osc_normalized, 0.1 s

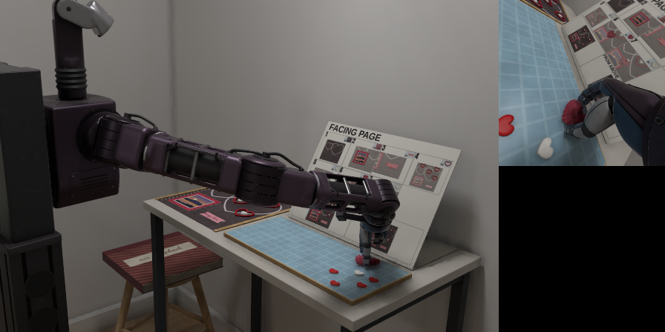R 501 -490 33, 2 2 -100, 80 60 3, 48, tips 13 10 105, 19 70 106, 5 71 105, -8 35 50, -18 34 45. Base. Camera -481 -1122 564, 67 69 -27, 72 -69 1

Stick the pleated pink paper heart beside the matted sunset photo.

[0.000, 0.000, 0.000, 0.000, 0.000, 0.000, -0.61, 0.000, -0.042, 0.000, 0.000, 0.041, 0.000, 0.000, 0.035, -0.001, 0.000, -0.001, 0.014, -0.001, 0.000, 0.007, 0.000, 0.000, 0.000]
